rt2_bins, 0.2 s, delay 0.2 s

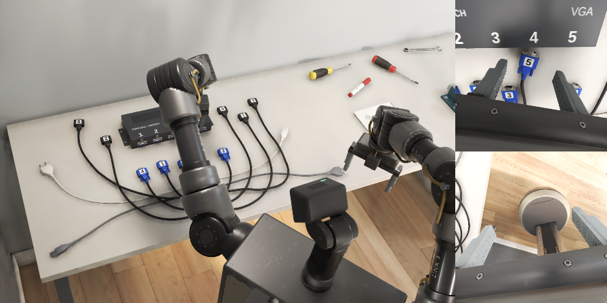R 456 33 275, 0 0 -100, 0 -100 0, 110. L 473 616 77, 0 0 -100, 67 -75 0, 66. Camera -589 -78 1404, 59 30 -75, 54 -83 9

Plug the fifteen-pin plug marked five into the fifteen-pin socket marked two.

0 128 128 128 128 128 128 0 128 128 128 128 129 127 101
